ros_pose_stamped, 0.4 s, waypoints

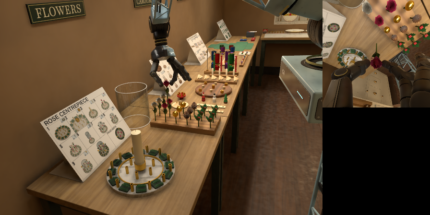R 638 -331 298, -12 22 -97, -88 -47 0, 30, tips 0 -29 175, 30 109 169, 0 25 178, -30 108 169. Camera 377 817 692, 23 -88 -41, -97 -22 -7
pose: {position: {x: 0.6375, y: -0.3311, z: 0.2977}, orientation: {x: -0.850, y: 0.511, z: 0.110, w: 0.066}}
gripper: {position: 0.0298}
thumb: {thumb_x: 0.0000, thumb_y: -0.0286, thumb_z: 0.1755}
index: {index_x: 0.0303, index_y: 0.1087, index_z: 0.1692}
middle: {middle_x: 0.0000, middle_y: 0.0245, middle_z: 0.1777}
ring: {ring_x: -0.0303, ring_y: 0.1078, ring_z: 0.1693}

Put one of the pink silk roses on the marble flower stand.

pose: {position: {x: 0.6625, y: -0.1856, z: 0.2710}, orientation: {x: -0.835, y: 0.535, z: 0.112, w: 0.069}}
gripper: {position: 0.0151}
thumb: {thumb_x: 0.0000, thumb_y: -0.0262, thumb_z: 0.1748}
index: {index_x: 0.0303, index_y: 0.1083, index_z: 0.1694}
middle: {middle_x: 0.0000, middle_y: 0.0203, middle_z: 0.1764}
ring: {ring_x: -0.0303, ring_y: 0.1079, ring_z: 0.1692}
